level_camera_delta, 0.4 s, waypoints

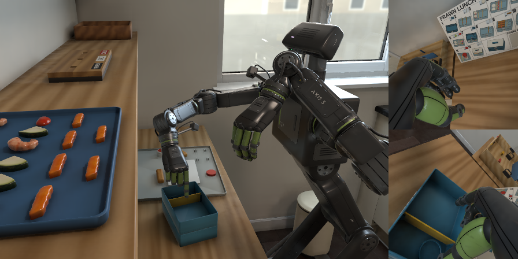R -46 608 930, 0 100 -3, 37 -3 -93, 70, tips 15 -11 123, 16 104 124, 6 43 78, -10 40 66, -21 39 60. L 131 367 715, 1 100 0, 82 -1 58, 18, tips 15 -30 125, 21 -63 125, 5 -63 125, -12 -63 122, -27 -66 109. Base. Camera 740, 0 40 92, 100 0 0

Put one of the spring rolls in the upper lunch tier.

R490495515501501500502t500499500i499501500m500501497r500500499l500500500 L500499500500500500501t500500500r500500500l500500500 B500500500
